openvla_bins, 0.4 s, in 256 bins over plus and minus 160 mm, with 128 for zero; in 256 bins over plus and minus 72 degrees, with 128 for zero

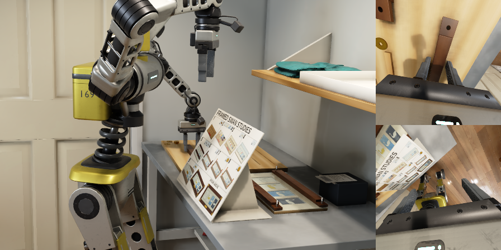R 50 -136 1497, -3 98 20, -20 19 -96, 110. L 15 98 2319, -2 98 20, -98 2 -21, 38. Base. Camera 600, 3 -98 -20

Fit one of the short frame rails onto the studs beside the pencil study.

128 128 128 128 128 128 255 128 128 128 128 129 129 42 128 128 128
